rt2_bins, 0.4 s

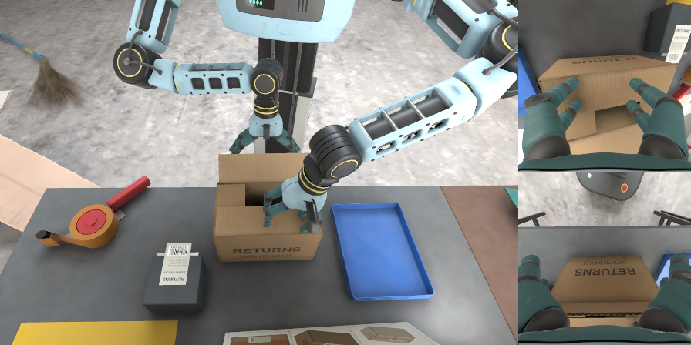R 281 19 155, 16 4 -99, -26 96 0, 112, tips 19 -88 117, 19 89 117, -19 87 118, -19 -88 117. L 470 112 186, 8 -27 -96, 25 -93 28, 67, tips 19 41 131, 19 -42 131, -19 -42 131, -19 42 131. Base. Camera 781 127 739, -59 -15 -79, -25 97 1

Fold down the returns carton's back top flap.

0 148 134 149 128 128 128 0 128 128 128 128 128 128 128 128 128 128 128 128 128 128 129 122 127 129 104 128 128 128 128 128 128 128 128 128 128 128 128 128 128 128
